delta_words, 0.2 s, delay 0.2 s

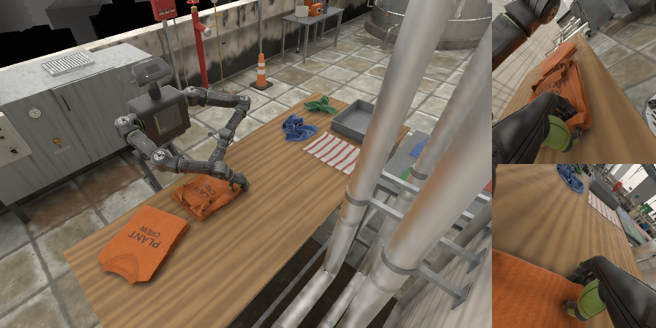R -85 1094 971, -6 100 -5, 87 8 48, 38, tips 15 19 124, 21 72 125, 4 74 125, -13 72 121, -27 74 109. L -224 1094 1119, -5 100 -7, 54 9 84, 18, tips 16 -36 121, 21 -68 124, 4 -71 124, -13 -70 122, -28 -71 109. Base. Camera 1113, -3 68 73, 100 4 0

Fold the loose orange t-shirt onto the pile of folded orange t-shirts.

R down 2 tipaway 0 close 26t501511498i500495499m500496500r500494500l500495500 L down 2 away 1 tipaway 0 open 5t499507503i500501501m500502501r500505500l500504500 B500500500
